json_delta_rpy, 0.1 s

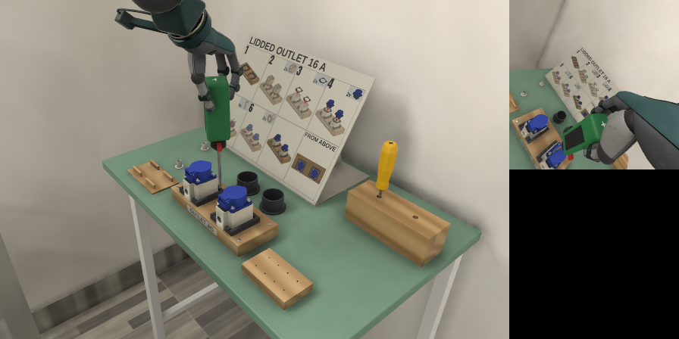R 299 -431 298, 1 -3 -100, 46 -89 3, 38, tips 4 21 123, 25 72 125, 7 76 125. Base. Camera -371 -174 608, 75 -38 -54, -44 -90 1

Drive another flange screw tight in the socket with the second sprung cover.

{"arm": {"position": {"x": -0.2, "y": 0.1, "z": -2.9}, "grip": 0.23}}
